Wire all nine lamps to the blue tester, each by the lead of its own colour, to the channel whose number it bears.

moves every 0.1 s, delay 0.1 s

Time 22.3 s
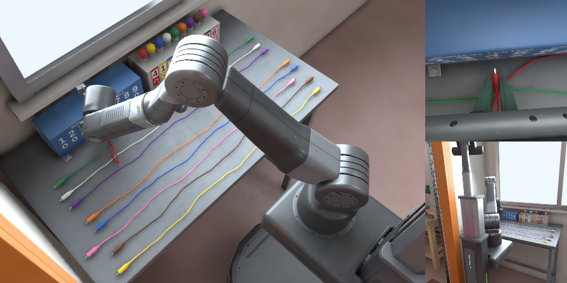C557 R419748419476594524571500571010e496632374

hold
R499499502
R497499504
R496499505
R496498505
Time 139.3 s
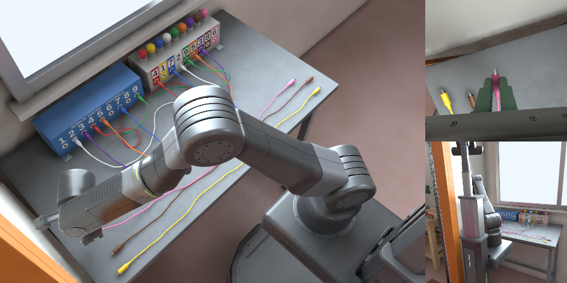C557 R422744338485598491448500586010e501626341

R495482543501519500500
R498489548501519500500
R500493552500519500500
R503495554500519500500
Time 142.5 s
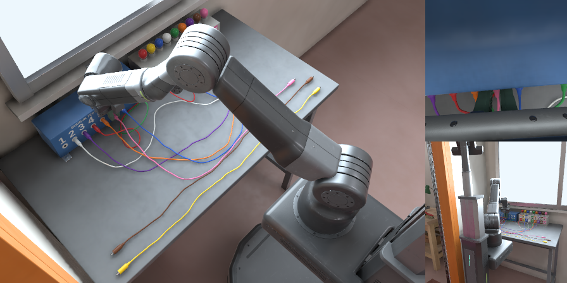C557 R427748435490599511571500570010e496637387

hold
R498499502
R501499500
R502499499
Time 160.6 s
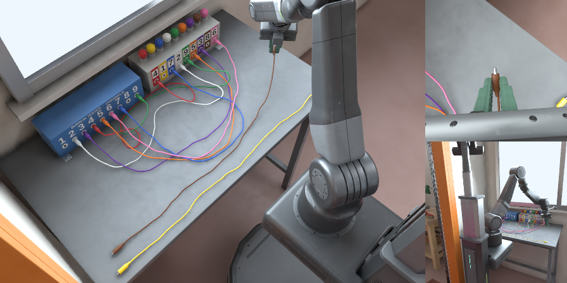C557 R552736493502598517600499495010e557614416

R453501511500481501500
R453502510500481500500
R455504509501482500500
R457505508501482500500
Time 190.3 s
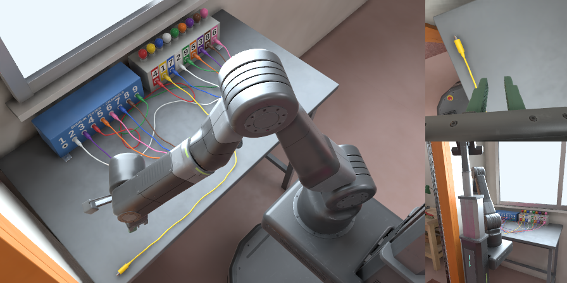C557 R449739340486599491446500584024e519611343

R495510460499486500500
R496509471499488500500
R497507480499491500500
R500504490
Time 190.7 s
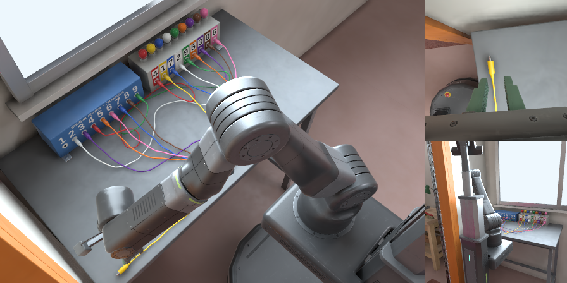C557 R446743323488599489430500571024e515616334

hold
hold
R500499501
R500501500
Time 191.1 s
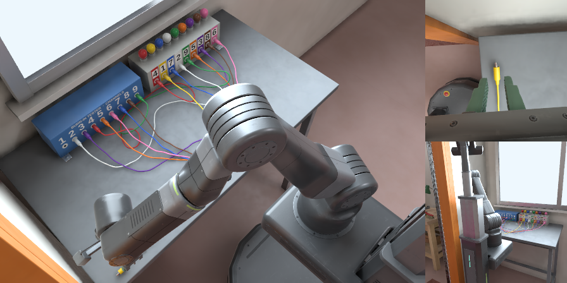C557 R446744320489599488427500569024e514617333

R500510500500502501500
R500519500500503501500
R499524500500503500500
R499522500500502500500
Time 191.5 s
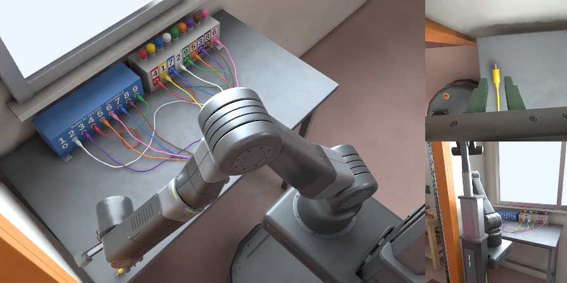C557 R446749320488598488429500570024e512619332

R500516501
R501509501
R501504500
R501501500
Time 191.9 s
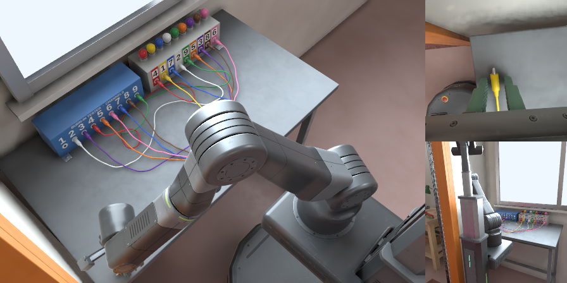C557 R445756320488599488430500572024e507623330

hold
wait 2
R501499500500500500475
hold
hold
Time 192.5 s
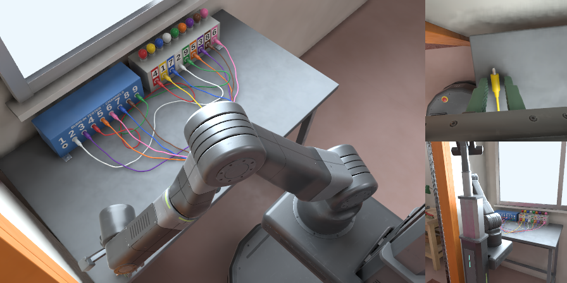C557 R445757320488599488430500572024e507623330

hold
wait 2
R500498501500501500500
R500490504500505500500
R498480508500510500500
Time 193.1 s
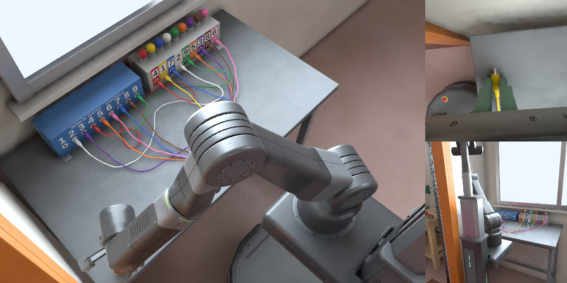C557 R445756320488599488431500573010e508622330

R497472514500514500500
R494469518500517500500
R491469524500518500500
R487472528500519500500
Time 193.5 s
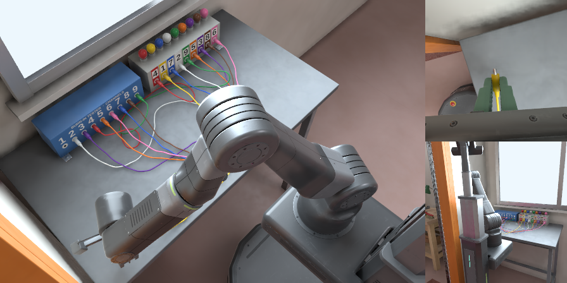C557 R444746325486599491446500584010e512618334

R484478533500519500500
R482485537501519500500
R479491541501519500500
R477496543500519501500
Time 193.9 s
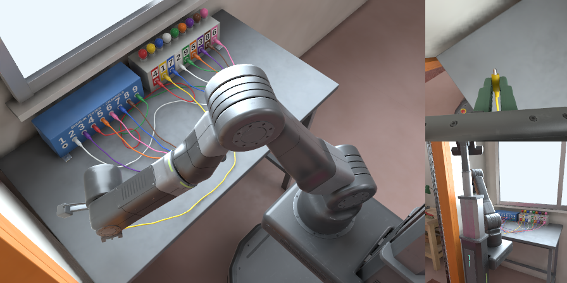C557 R437736339484599495471500596010e514615341

R476499544500518501500
R476499545500518500500
R476500546500519500500
R475501546501519501500
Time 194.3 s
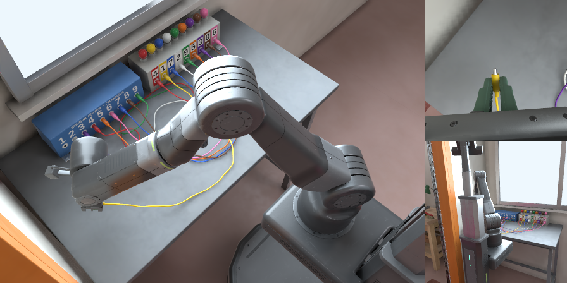C557 R427736358483599500499500600010e508619349

R475502545501519501500
R475503544500519500500
R476504543500518500500
R477506540501518501500
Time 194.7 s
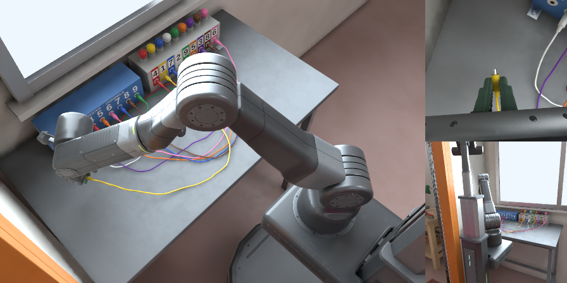C557 R416737377484599504527500596010e499626357

R478509536501519501500
R480512533500519500500
R482515528500519500500
R485516523500518501500
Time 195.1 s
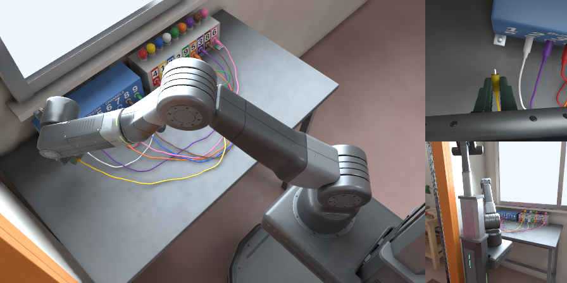C557 R405742395486599509555500583010e489640366

R488514517501515501500
R491511513501510501500
R496506507500505500500
R500501502500502500500
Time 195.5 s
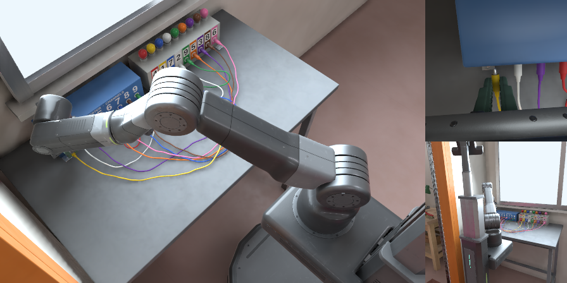C557 R400748402488598513570500571010e484647368

hold
hold
hold
R499499501
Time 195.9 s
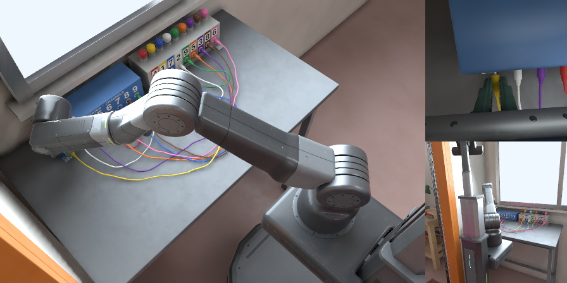C557 R400748402488598513571499570010e484647368

R498499503
R497499504
R496499505
R496499505
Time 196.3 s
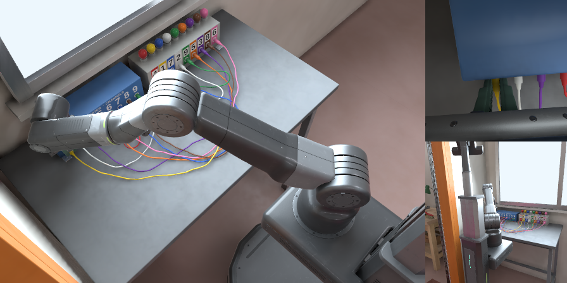C557 R398748403488598513571499570010e484649369

R495499506
R493499508
R491499510
hold
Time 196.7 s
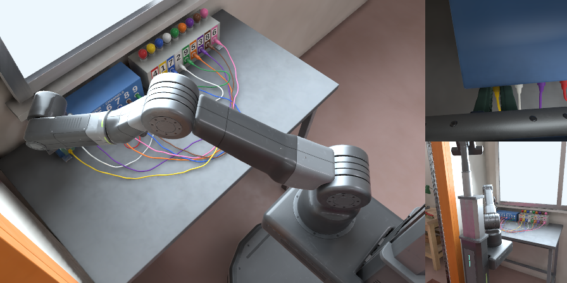C557 R397748405490599512571499570010e482652370

hold
R498499503
R501499499
R502499499
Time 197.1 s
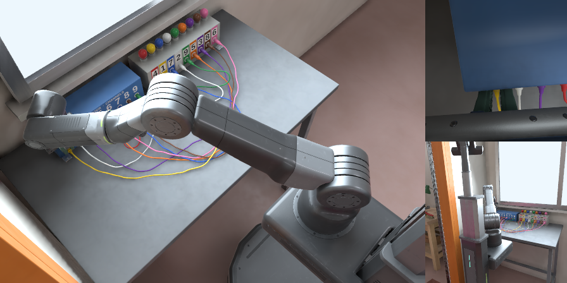C557 R397748405489599512571499570010e482652370

R502499500500500501500
hold
hold
R502499500500500500514
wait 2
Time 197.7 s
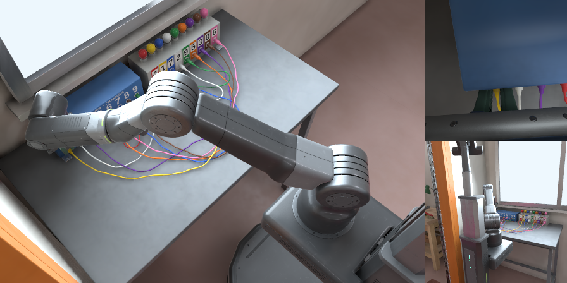C557 R397748405488599512571500571010e483650370

hold
hold
R501498500
R501497499
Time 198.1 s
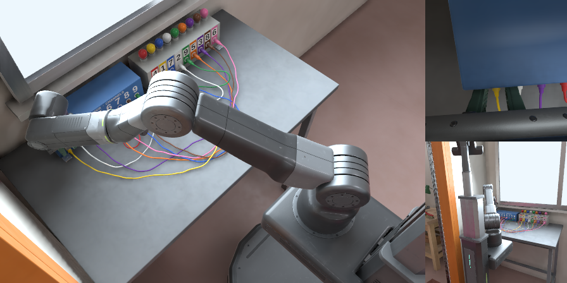C557 R397748405488599512571500570024e483650370

R505492496
R510484491
R514477487
R517473484
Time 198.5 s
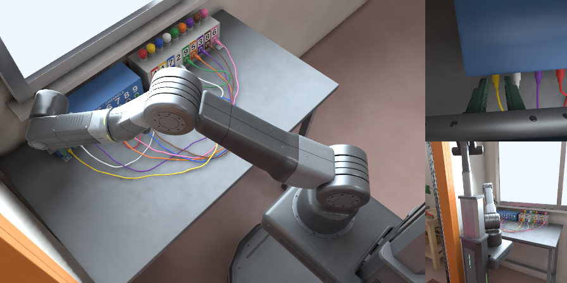C557 R399744402488599512571500570024e485647369

R519469483
R520467482
R521467481
R521467480
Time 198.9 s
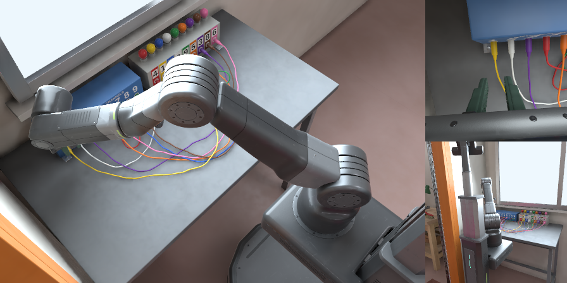C557 R408729394488598512571500571024e495631363

R520469482500500500500
R517472484
R514478487
R511483491
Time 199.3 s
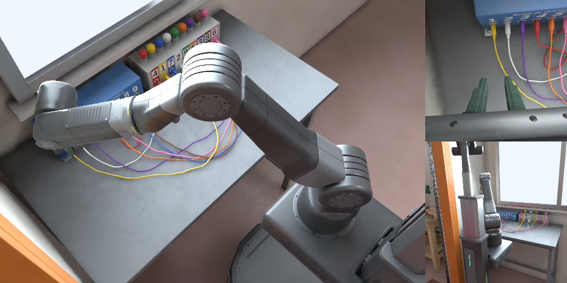C557 R414719387487598512571500571024e502623360

R507490495
hold
hold
hold
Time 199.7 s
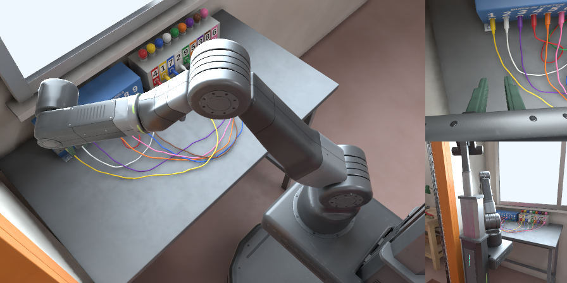C557 R416715385488598512571500571024e506620359

hold
hold
hold
hold
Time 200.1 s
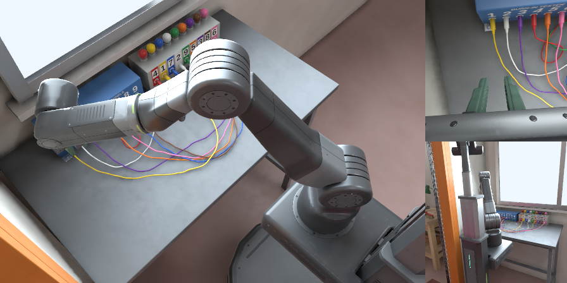C557 R416715385488599512571500571024e506620359

hold
hold
hold
hold
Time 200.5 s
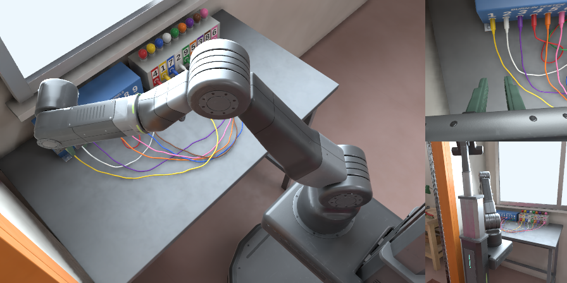C557 R416716385488599512571500571024e506620359

done
